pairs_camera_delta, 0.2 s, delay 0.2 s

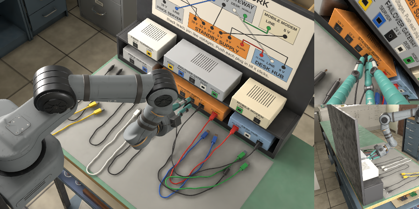R 112 -5 1515, 59 -36 72, 25 -77 -59, 14. Base. Camera 1257, 4 -60 -80

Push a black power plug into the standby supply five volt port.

position x=+8 y=-7 z=+4 grip=-14 | base forward=+0 left=+0 turn_left=+0.0
